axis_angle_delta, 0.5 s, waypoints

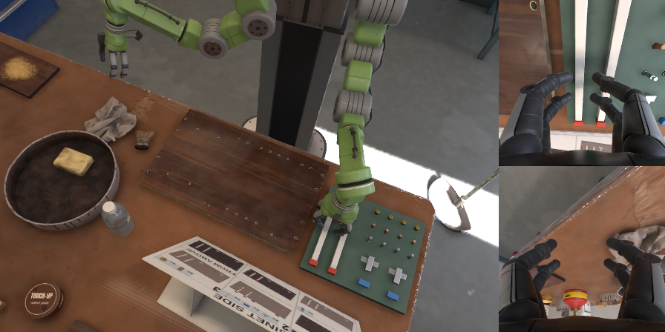R 216 -595 95, 24 -24 -94, 68 73 -1, 72, tips 18 -44 146, 18 44 146, -18 44 146, -18 -44 146. L 535 244 64, 0 0 -100, 11 99 0, 27, tips 18 22 146, 18 -21 147, -18 -21 147, -18 21 147. Base. Camera 983 112 1064, -48 -12 -87, -30 95 3

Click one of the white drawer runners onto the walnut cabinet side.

right position: 0.0 0.0 0.0; rotation: 0.90 -0.36 0.22 0.1; gripper: 7.3; thumb: 0.0 0.0 0.0; index: 0.0 0.0 0.0; middle: 0.0 0.0 0.0; ring: 0.0 0.0 0.0
left position: 0.0 -0.4 -3.0; rotation: -0.02 0.23 -0.97 0.5; gripper: 2.7; thumb: 0.0 0.0 0.0; index: 0.0 -0.1 0.0; middle: 0.0 -0.1 0.0; ring: 0.0 0.1 0.0
base: 0.0 0.0 0.0
